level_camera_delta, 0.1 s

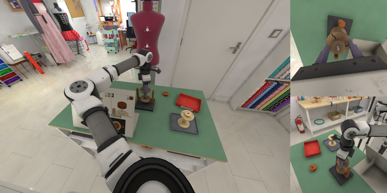R 0 433 541, 0 100 0, 19 0 -98, 62. Camera 612, 0 69 72, 100 0 0

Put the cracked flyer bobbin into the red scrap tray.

R500500500500500500460
